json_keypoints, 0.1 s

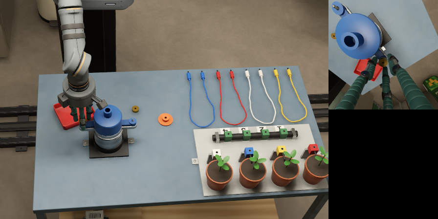R 630 3 148, 0 0 -100, 99 10 0, 35. Camera 1650 99 1634, -58 10 -81, 7 99 7
{"arm": {"points": [630.1, 2.9, 268.1, 603.1, 0.3, 148.1, 657.4, 5.8, 148.1]}}

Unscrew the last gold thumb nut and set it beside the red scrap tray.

{"arm": {"points": [630.2, 3.4, 268.3, 611.3, 6.9, 148.3, 649.4, 0.1, 148.3]}}
